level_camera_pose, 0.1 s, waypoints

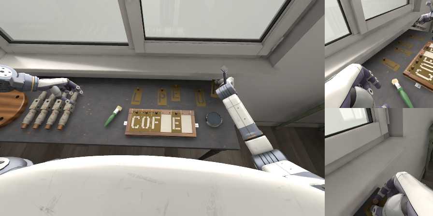R 340 590 530, -24 68 69, 94 0 33, 1, tips 15 36 124, 16 61 125, 7 44 64, -10 41 57, -22 41 52. L -401 489 335, 40 88 -25, -53 0 -85, 21, tips 15 -21 124, 15 -72 125, 6 -43 74, -10 -41 66, -21 -40 59. Base. Head 4 60. Camera 1439, 0 87 50, 100 0 0
R585648383476568569594500533001t500500500i500500500m500500500r500500500l500500500 L400622334540588475447500415021t500500500i500500500m500500500r500500500l500500500 B500500500 E500500

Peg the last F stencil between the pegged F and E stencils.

R576645376477568570595500532000t502513496i502488496m500501499r499501499 L399622334541588475448500415022r500499499 E501500
